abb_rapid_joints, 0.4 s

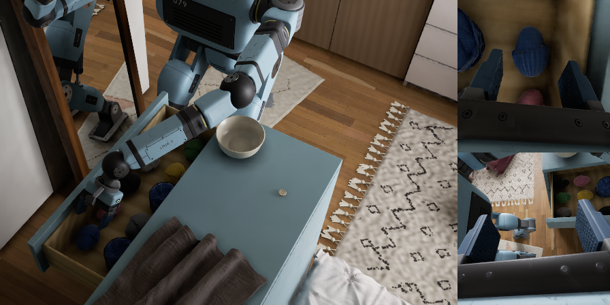R joints 83 21 -28 106 -68 90 -1, 448 -73 1437, -12 85 -52, 99 11 -6, 94. L joints 95 9 -116 43 94 -41 -142, 916 125 1018, 60 -13 -79, -8 -99 10, 69. Torso joints 301. Camera 1567 857 2487, -56 -27 -78, -49 87 4
T_ROB_R: MoveAbsJ [82.8,20.8,-28.5,106.0,-68.4,89.8,-1.3], vmax, fine, tool0;
T_ROB_R: g_MoveTo 94.0;
T_ROB_L: MoveAbsJ [94.5,8.8,-116.0,43.4,94.1,-41.3,-141.7], vmax, fine, tool0;
T_ROB_L: g_MoveTo 69.0;
Set_torso [301.1];

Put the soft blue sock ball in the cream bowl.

T_ROB_L: MoveAbsJ [90.1,3.6,-111.9,30.5,97.3,-42.7,-151.3], vmax, fine, tool0;
